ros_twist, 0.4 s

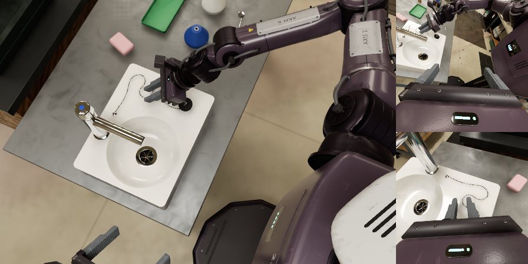R 529 -263 106, 64 33 -69, 47 -88 1, 22. L 339 96 353, -25 -82 -52, -92 3 40, 110. Camera 243 56 1014, 12 -29 -95, -91 -41 0

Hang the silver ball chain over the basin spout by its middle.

right_twist: {linear: {x: 0.008, y: 0.008, z: -0.020}, angular: {x: 0.00, y: 0.00, z: 0.00}}
right_gripper: {position: 0.022}
left_twist: {linear: {x: 0.000, y: 0.000, z: 0.000}, angular: {x: 0.00, y: 0.00, z: 0.00}}
left_gripper: {position: 0.110}
